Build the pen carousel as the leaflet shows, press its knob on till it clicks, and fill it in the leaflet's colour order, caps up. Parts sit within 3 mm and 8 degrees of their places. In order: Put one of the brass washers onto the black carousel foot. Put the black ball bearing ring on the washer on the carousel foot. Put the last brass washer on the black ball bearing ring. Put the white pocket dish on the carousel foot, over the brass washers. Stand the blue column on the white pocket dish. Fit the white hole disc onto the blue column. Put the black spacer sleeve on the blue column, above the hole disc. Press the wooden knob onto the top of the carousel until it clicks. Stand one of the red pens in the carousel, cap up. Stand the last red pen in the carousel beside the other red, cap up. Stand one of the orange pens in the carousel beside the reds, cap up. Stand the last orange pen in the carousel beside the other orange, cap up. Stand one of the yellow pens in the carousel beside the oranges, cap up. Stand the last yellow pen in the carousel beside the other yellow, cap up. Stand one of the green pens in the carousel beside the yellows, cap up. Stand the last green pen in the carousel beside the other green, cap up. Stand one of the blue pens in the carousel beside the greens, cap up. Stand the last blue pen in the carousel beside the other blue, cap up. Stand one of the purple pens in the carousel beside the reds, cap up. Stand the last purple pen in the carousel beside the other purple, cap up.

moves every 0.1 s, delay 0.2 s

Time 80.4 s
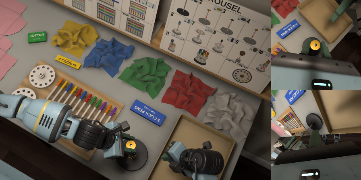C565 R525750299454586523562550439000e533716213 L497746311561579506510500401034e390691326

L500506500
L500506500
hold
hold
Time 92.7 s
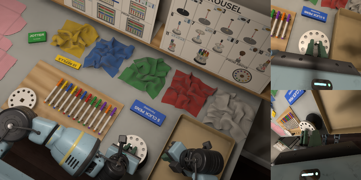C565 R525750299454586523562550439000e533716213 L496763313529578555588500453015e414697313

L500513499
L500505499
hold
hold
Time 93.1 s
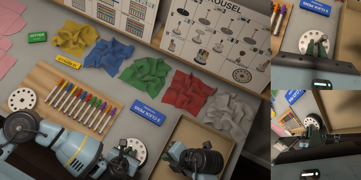C565 R525750299454586523562550439000e533716213 L496774313529579555588500453015e416703313

L500500499500501500511
hold
hold
hold
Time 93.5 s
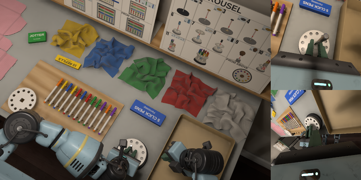C565 R525750299454586523562550439000e533716213 L496774313529579555588500453022e416703313

hold
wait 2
L498494498
L496487494
L492480490
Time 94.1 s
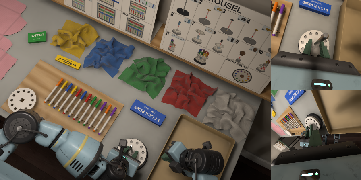C565 R525750299454586523562550439000e533716213 L496774313529579554588500452026e416703313

L487477489500500500504e492481501
L477481495500501500500
L467489502500502501500
L457498509500503501500
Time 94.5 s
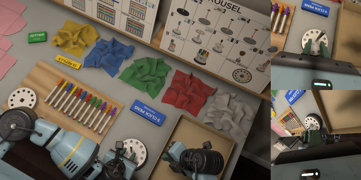C565 R525750299454586523562550439000e533716213 L493766309530579554588500452030e413697314

L450504513500503500500e459491524
L448507515499503500500e454493524
L449506515499504500500e452497522
L453506514500503501500e456500518
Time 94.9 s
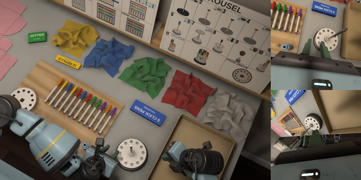C565 R525750299454586523561550439000e533716213 L475765312532578553586500449030e399693322

L460505511500503501500e461501513
L473504508e472501508
L484502505500501500500e483500504
L493501502
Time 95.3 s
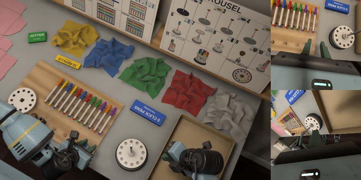C565 R525750299454586523562550439000e533716213 L455767317534579551583500444030e380692330

hold
hold
hold
hold
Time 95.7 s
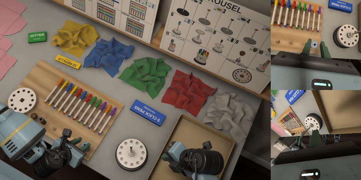C565 R525750299454586523562550439000e533716213 L450768318535579551582500443030e375692332

L500507501500496500500
L500515502500492500500
L500516501500494500500
L500511500
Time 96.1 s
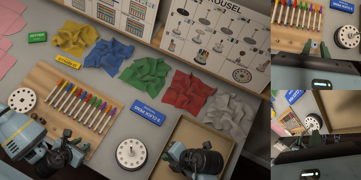C565 R525750299454586523562550439000e533716213 L450770319533579552585500447030e376693332

L500505500
hold
hold
L500500500500499500477
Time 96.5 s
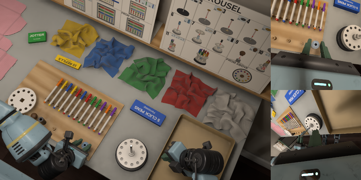C565 R525750299454586523562550439000e533716213 L450774319531579553587500450030e380696332

hold
L500500500500500500500
hold
L500500500
hold
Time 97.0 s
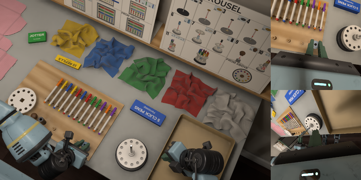C565 R525750299454586523562550439000e533716213 L450774319530579554587500450015e380697332

hold
L500493500
L502485500
L508475499e500482494
L517468498e507478490
L528462495500499501500e515477487
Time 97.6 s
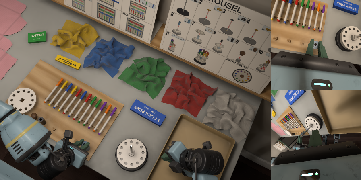C565 R525750299454586523562550439000e533716213 L451771319531579553587500450015e379695332

L535461494
L539460493
L539460494501499499500
L539460494e525484480
